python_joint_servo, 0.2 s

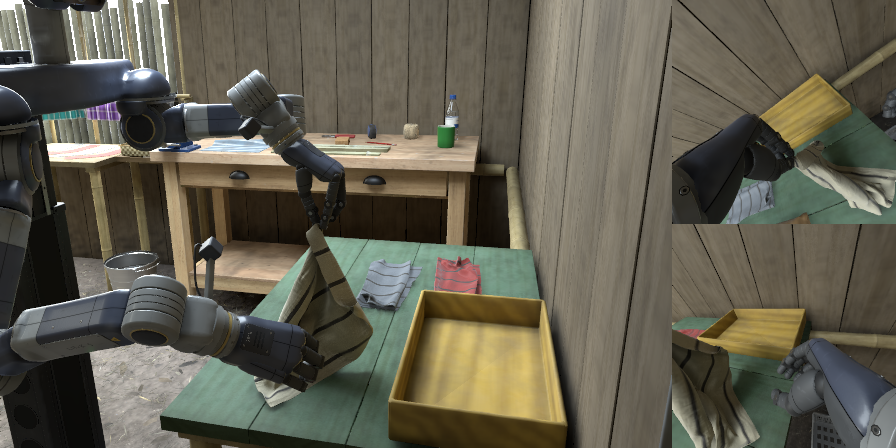R joints 61 40 -55 84 73 -67 12, 556 -224 143, 0 71 -71, 100 0 0, 24, tips 15 27 124, 21 66 125, 4 66 125, -13 67 122, -28 69 109. L joints 10 93 -76 85 56 -94 72, 542 -17 286, 0 0 -100, -100 -4 0, 0, tips 15 -39 125, 22 -52 126, 4 -50 125, -12 -47 122, -28 -49 110. Torso joints 570. Base. Camera 816 -923 580, -25 92 -30, 97 26 -2
right.servo_j([1.059, 0.707, -0.959, 1.475, 1.277, -1.170, 0.206])
right.gripper.move(0.024)
right.move_thumb(0.015, 0.027, 0.124)
right.move_index(0.021, 0.066, 0.125)
right.move_middle(0.004, 0.066, 0.125)
right.move_ring(-0.013, 0.067, 0.122)
right.move_little(-0.028, 0.069, 0.109)
left.servo_j([0.174, 1.627, -1.331, 1.487, 0.970, -1.644, 1.258])
left.gripper.move(0.000)
left.move_thumb(0.015, -0.039, 0.125)
left.move_index(0.022, -0.052, 0.126)
left.move_middle(0.004, -0.050, 0.125)
left.move_ring(-0.012, -0.047, 0.122)
left.move_little(-0.028, -0.049, 0.110)
torso.move(0.570)
base.move(0.000, 0.000, 0.000)

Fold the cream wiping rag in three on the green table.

right.servo_j([1.060, 0.705, -0.959, 1.474, 1.276, -1.169, 0.203])
right.move_thumb(0.015, 0.028, 0.124)
right.move_middle(0.004, 0.067, 0.125)
left.servo_j([0.163, 1.682, -1.281, 1.437, 1.013, -1.667, 1.191])
left.move_thumb(0.018, -0.066, 0.113)
left.move_index(0.019, -0.036, 0.119)
left.move_middle(0.005, -0.044, 0.122)
left.move_ring(-0.012, -0.046, 0.122)
left.move_little(-0.028, -0.050, 0.109)
torso.move(0.571)
